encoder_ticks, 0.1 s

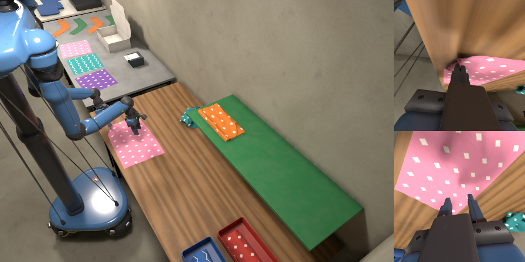R joints -17 -5 100 -5 -89 -123, 415 -135 110, 11 -6 -99, 65 76 3, 40. L joints -3 -21 92 37 -68 81, 295 78 37, 9 -57 -82, 100 5 7, 2. Torso joints 845. Base. Camera 82 -1344 1348, 38 59 -72, 85 -52 2
1857,1989,3181,1992,1033,650,40,2012,1813,3095,2474,1273,2975,2,845,0,0,2048

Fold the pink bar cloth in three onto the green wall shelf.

1807,2042,3113,1996,1052,605,40,2012,1814,3094,2474,1271,2974,0,845,0,0,2048
